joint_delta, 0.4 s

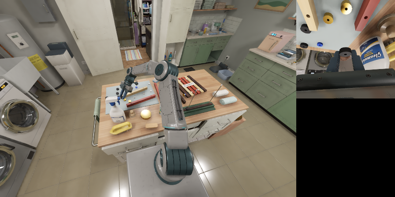R joints 14 57 39 77 3 63 -107, 609 205 112, -28 53 -80, -88 -47 0, 28. Torso joints 595. Base. Head -14 48. Camera 0 131 725, 65 -16 -74, -24 -97 0

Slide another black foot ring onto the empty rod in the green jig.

R625361526639575456546491 B500500500
